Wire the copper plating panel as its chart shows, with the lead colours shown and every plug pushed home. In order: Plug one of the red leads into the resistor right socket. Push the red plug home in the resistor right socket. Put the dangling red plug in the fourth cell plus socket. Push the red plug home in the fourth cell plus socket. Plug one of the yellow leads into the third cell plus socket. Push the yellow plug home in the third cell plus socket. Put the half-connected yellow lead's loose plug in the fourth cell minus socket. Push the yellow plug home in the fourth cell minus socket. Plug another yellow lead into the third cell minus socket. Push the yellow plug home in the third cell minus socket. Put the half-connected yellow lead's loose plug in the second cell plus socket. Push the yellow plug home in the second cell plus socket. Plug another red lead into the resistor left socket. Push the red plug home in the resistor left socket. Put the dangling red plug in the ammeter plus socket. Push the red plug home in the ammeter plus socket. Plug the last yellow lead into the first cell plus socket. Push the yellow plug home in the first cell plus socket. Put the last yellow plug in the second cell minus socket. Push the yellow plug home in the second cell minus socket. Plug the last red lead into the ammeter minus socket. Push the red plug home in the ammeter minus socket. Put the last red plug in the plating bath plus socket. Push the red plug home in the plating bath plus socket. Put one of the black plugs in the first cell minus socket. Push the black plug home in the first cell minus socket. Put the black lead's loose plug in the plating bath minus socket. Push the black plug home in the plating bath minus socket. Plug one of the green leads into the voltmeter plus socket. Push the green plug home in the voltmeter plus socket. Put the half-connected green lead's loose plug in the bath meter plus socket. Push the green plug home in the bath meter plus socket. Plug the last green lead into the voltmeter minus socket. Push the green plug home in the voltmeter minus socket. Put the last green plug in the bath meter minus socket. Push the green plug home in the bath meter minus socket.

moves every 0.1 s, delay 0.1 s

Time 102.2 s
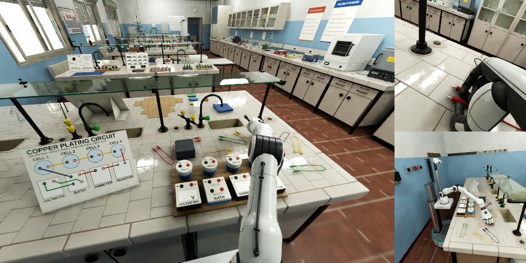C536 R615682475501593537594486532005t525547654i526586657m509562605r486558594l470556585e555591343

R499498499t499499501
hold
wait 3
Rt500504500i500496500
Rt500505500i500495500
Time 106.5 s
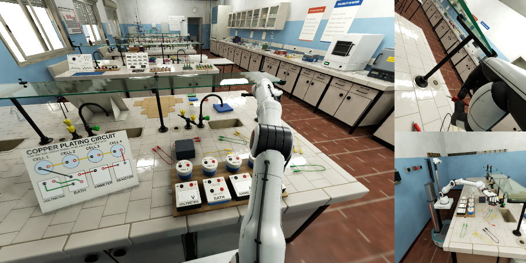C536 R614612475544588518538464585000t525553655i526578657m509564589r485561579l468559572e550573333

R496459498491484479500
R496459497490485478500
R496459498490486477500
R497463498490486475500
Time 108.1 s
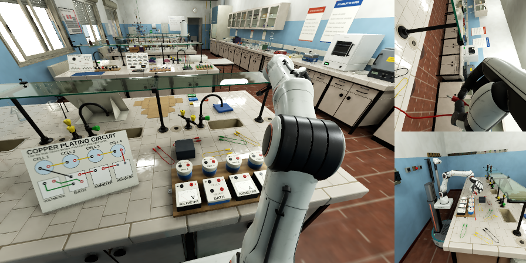C536 R628580421569571489535480592000t525553655i526578657m509564589r485561579l468559572e542547298

R517496439506522514500
R517501440506522514500
R517505440507522514500
R518507440507522513500
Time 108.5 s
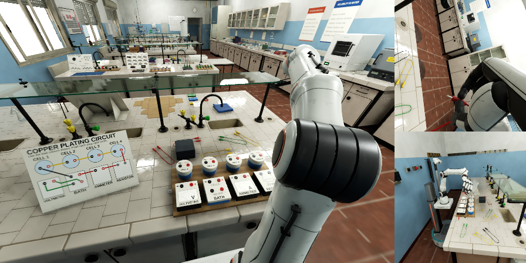C536 R635581395548585479565481574000t525553655i526578657m509564589r485561579l468559572e541544288

R517509439506522513500
R517509439507522512500
R517509440507522512500
R516509442507521511500
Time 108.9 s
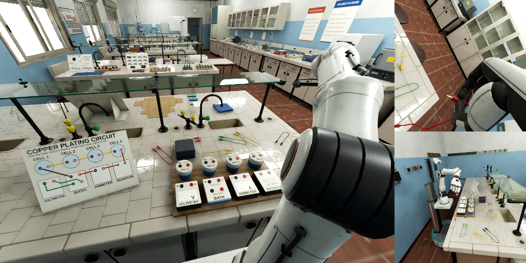C536 R643586365522595478589490544000t525553655i526578657m509564589r485561579l468559572e540542279

R515509447507520510500
R512507455506517508500
R509505463504513507500
R506504472503511505500
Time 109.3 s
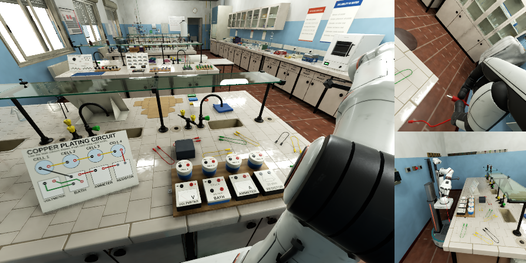C536 R647589349508598483597497524000t525553655i526578657m509564589r485561579l468559572e538541274

R504503480502508503500
R501501490501504502500
hold
Rt501508496i502493496
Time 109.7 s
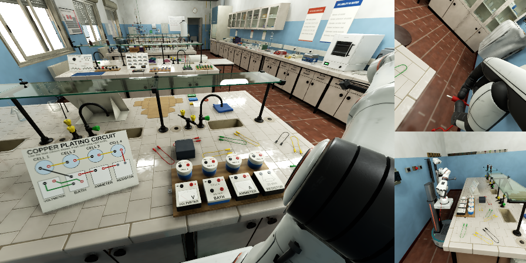C536 R648590343503599486599499517000t525553655i526578657m509564589r485561579l468559572e538541273

Rt500505498i501495498r500501499
Rt500504498i501496498r500501500
Rm500500501l501500501
R499500500r500500501
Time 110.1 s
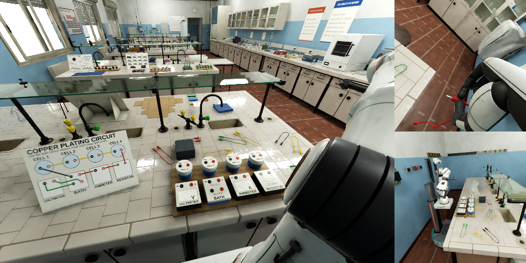C536 R648590343503599485599499517000t525553655i526578657m509564589r485561579l468559572e538541273

hold
hold
hold
hold
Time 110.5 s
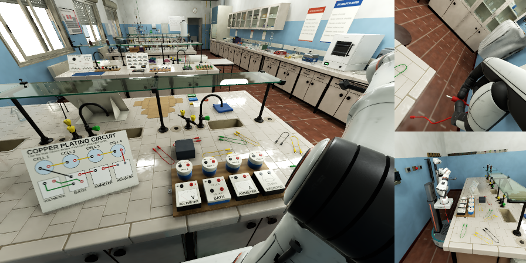C536 R648590343503599485599499517000t525553655i526578657m509564590r486561580l469559573e538541273

B500501500
B497507500
B491518500
R497498498500500499500 B484531500
